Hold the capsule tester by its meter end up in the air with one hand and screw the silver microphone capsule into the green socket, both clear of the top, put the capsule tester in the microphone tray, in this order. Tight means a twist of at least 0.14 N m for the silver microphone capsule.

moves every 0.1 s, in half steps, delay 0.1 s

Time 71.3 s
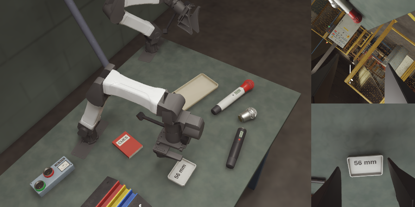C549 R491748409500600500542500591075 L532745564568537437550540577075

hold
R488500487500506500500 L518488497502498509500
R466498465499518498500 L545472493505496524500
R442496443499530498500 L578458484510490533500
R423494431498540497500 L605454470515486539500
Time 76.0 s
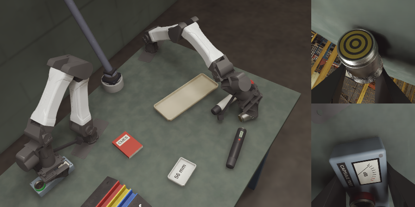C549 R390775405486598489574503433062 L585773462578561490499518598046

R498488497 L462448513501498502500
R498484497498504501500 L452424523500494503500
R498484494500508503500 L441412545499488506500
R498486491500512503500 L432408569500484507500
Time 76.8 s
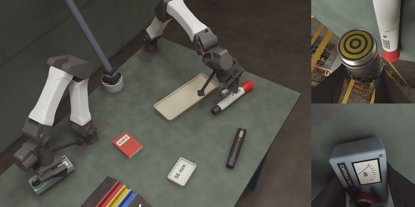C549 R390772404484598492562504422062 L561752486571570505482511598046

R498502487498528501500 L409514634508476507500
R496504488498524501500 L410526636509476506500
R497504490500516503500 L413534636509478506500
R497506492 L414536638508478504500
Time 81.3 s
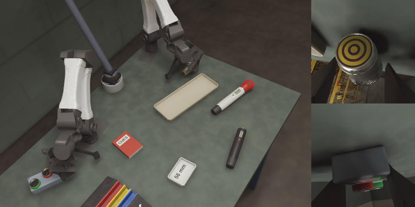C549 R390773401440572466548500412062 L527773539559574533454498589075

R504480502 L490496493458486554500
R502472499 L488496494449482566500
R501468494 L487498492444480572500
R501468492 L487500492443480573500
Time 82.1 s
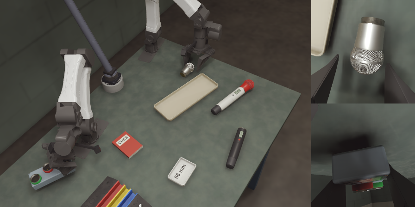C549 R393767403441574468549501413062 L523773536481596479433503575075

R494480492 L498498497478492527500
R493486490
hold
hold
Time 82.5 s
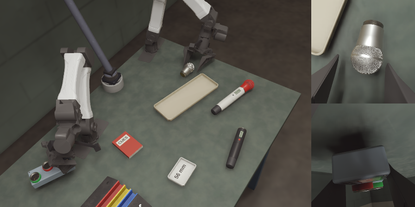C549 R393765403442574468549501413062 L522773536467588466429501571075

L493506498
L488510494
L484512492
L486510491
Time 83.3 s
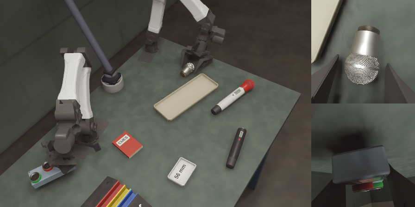C549 R393765403442574468549501413062 L519776535467588466430501571075

L499500498498500501460
L499500498500500500460
L500500500500500500490
L501496502500500500490
L504480502500500500490
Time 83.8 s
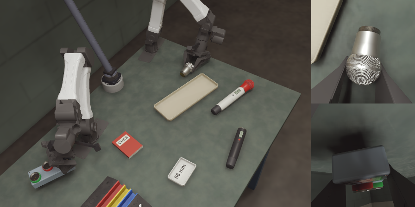C549 R393765403442574468549501413062 L519776534467588466430501571047

L505462504
L506450505
L504448505
L502462503
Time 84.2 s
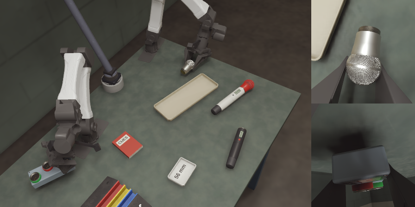C549 R393765403442574468549501413062 L521769536468589467430501571047

hold
L499492498
hold
R494486489495500506500 L498494497497502500500
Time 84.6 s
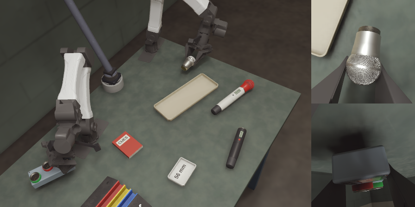C549 R393765403442574468549501413062 L521766536467588467430501571047

R512462476496488505500 L498492494494508492500
R531436461500472503500 L500490493490516483500
R553418447501454502500 L500486487483526475500
R569416443503442500500 L499482486481532469500
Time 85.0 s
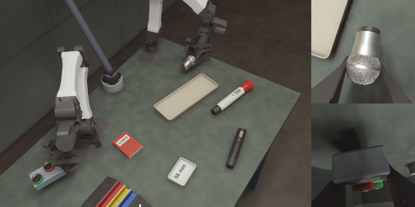C549 R399756399448576461563503423062 L521765535473590465437511577047

R588430444503430500500 L498478481481534464500
R603448444504422499500 L498478481479536463500
R615466453506418501500 L500476480479538463500
R621478461504418502500 L500476480480538460500
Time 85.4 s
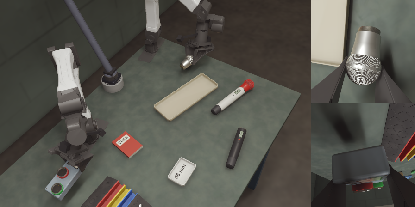C549 R415748391469579448589505456062 L522762532485590460458531586047

R629488472501416502500 L502474479480538460500
R637496482500416500500 L502474479480538460500
R639500495497416500500 L502474479483536460500
R640502507496416498500 L503472480484536459500
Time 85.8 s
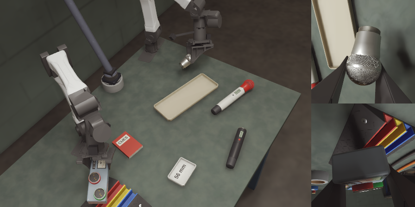C549 R439748389500583444599507509062 L522758529498588452491547588047

R641502524496416498500 L502470479483536458500
R643502537495416496500 L502468479483538458500
R641502551495416496500 L502468479485536456500
R641504564494414495500 L504466479485536456500
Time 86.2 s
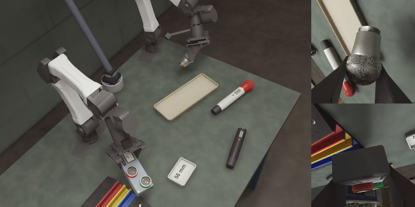C549 R466750397531584455576507565062 L523753526511581443528553580047

R639502578492414493500 L503464478483536455500
R636500590491414492500 L503460478485536454500
R626494603492416489500 L503460478485534454500
R619490618493416488500 L503458478487534452500
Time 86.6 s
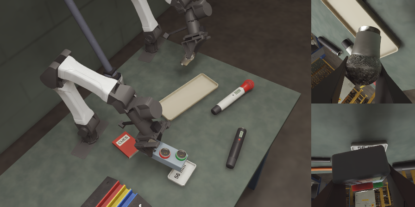C549 R486752411549583474536508593062 L524747523518573434556547568047

R611490630493416488500 L500456477487534452500
R602492638494418485500 L500454477485532451500
R594492647495420484500 L500450477485532451500
R584490654497422482500 L500448477486530448500
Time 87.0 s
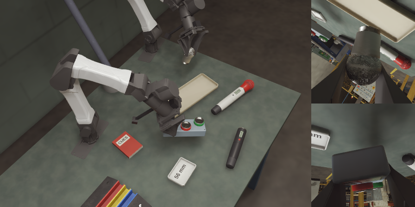C549 R505753439559581505478510597062 L524739519524560424583528549047

R569490658496424481500 L499446478486530448500
R555492662497426480500 L496444481486528448500
R541494664500428480500 L495444484487526450500
R532494661503432480500 L495450484488522454500
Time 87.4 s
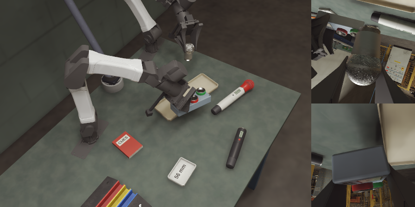C549 R513754464556578527441514580062 L523732517527548416594506533047

R523492643503440480500 L496470488489516466500
R516490621504450482500 L498490491492510479500
R514488578504470485500 L500498493494506489500
L501496494
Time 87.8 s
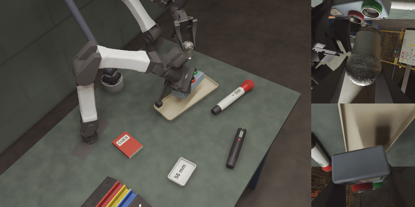C549 R514755489547575547417519553062 L522729515527539412596490525047

hold
hold
L505500484501500494500
L507510470505500494500
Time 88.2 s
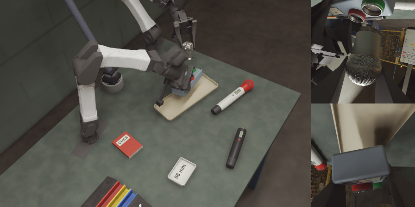C549 R514755489547575547417519552062 L522729515527539412596490525047

L509516463508498494500
L511518464507498492500
L509518473
L508516481501500494500
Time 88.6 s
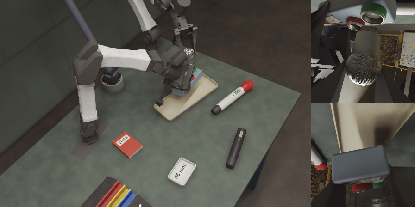C549 R514755489547575547417519552062 L523734510529544415596486525047

L506508488
hold
hold
hold
L505494494498500494500
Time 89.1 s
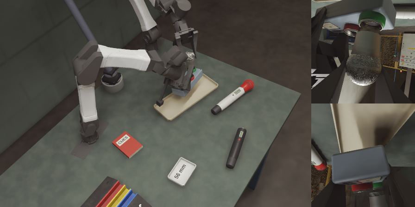C549 R514755489547575547417519552062 L523736508529545415596485525047

L506498491500500493500
hold
hold
L505492494496500495500
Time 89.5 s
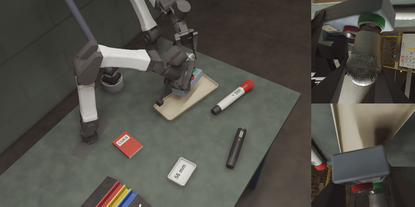C549 R514755489547575547417519552062 L523737508529546416596483525047

hold
L505490496
L505490496
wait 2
L505492496
L505494496
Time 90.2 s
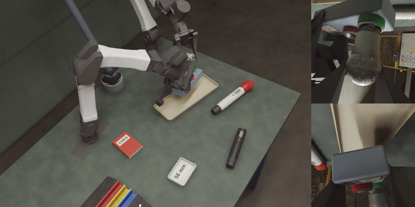C549 R514755489547575547417519552062 L524737508530546416595483525047

hold
L504494495
hold
hold
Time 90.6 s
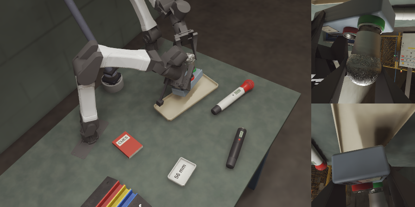C549 R514755489547575547417519552062 L524738508530546416595483525047

hold
L505492496
hold
L505494496
hold
L505492496
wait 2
L505494494
hold
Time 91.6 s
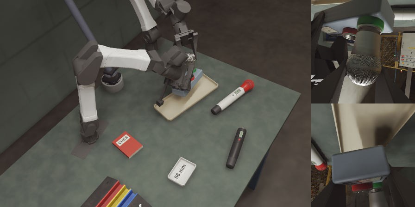C549 R514755489547575547417519553062 L524738508530546416595483525047

L505496494
hold
hold
R517482512506496491500
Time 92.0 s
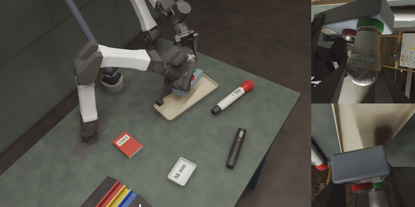C549 R514755489547575547417519552062 L524739508530546416595483525047

hold
hold
L504494495498500497529
hold
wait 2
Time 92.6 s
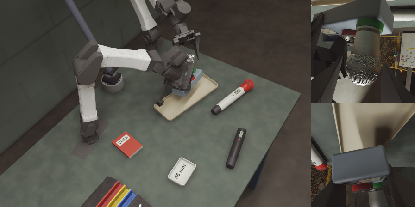C549 R514755489547575547417519552062 L524739508530546416595483525075

L505494496498498501500
L504498499504486519500
L501502502513470540500
L499506506517450562500
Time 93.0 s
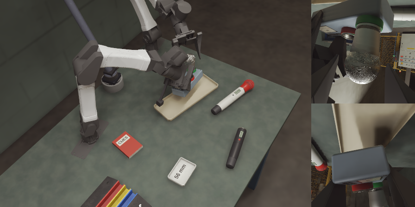C549 R513755489546575547417519552062 L525738508531549419595489530075

L498506507518436574500
L498506507516424581500
L499506506512416579500
L498506504508408574500
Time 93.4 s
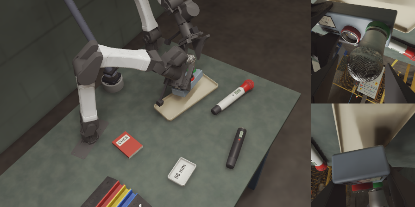C549 R513755489546575547417519552062 L525739509532570436576521561075

L499504506509400568500
L499504506509396561500
L501504504508394554500
L501504504507392545500
